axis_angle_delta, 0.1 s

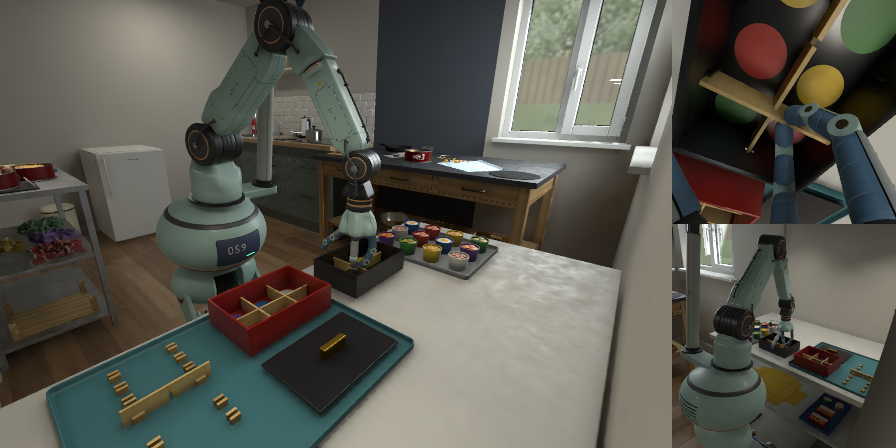R 415 109 826, -3 -2 -100, 100 1 -3, 70, tips 0 -111 126, 8 5 145, -8 5 145. Base. Camera 882 -470 1194, -64 69 -33, 73 68 0

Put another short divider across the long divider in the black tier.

position: 0.0 0.0 -0.7; gripper: 5.5; thumb: 0.0 0.0 0.0; index: -0.9 -0.1 -0.4; middle: 0.8 -0.1 -0.4
base: 0.0 0.0 0.0
